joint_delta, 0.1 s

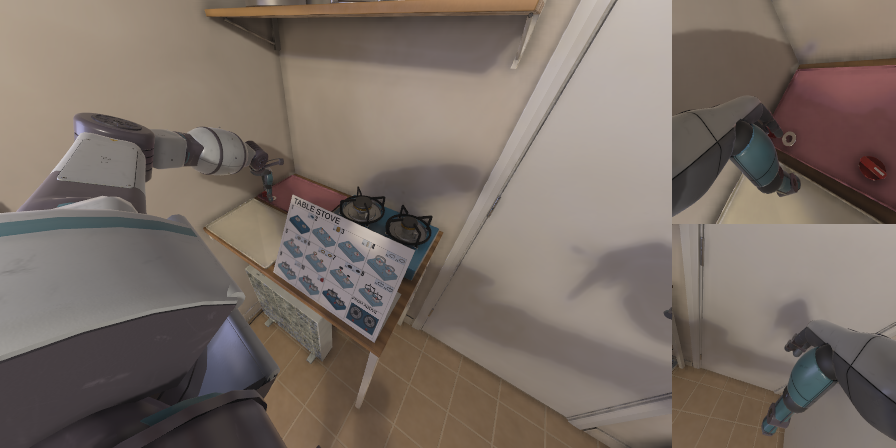R joints 86 64 -81 115 -126 68 -124, 672 -287 246, 0 0 -100, 100 0 0, 119, tips 21 -14 152, 30 130 154, 6 130 154. L joints 98 84 -118 65 76 -43 55, 511 925 73, -7 -11 -99, -50 -86 13, 52, tips 21 -9 153, 21 -107 154, 9 -54 93. Torso joints 562. Base. Head 45 42. Camera 95 59 689, 53 53 -67, 71 -71 0

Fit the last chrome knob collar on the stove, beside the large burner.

R500500500501500500500500i500500500m500500500 L467482494481513533510501t500500500i500500500m500500500 B500500500
